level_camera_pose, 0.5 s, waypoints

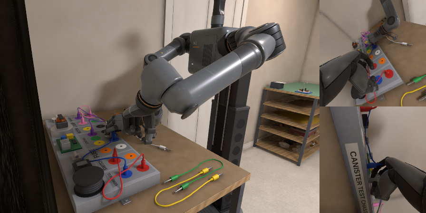R -215 357 784, -78 58 25, -55 -41 -73, 0, tips 12 36 107, 25 55 109, 6 45 63, -14 43 56. L -47 254 509, 0 100 0, 62 0 -78, 9, tips 17 -28 107, 26 -64 109, 6 -44 75, -13 -40 67. Base. Camera 408, 1 28 96, 100 -4 0
R446589446422558525445459427000t500500500i500500500m500500500r500500500 L488563377500600500562500422009t500500500i500500500m500500500r500500500 B500500500

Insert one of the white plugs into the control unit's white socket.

R446586446422557525446459427011t507491501i501511500m500499513r500497511 L489563377500600500562500422010i500499500
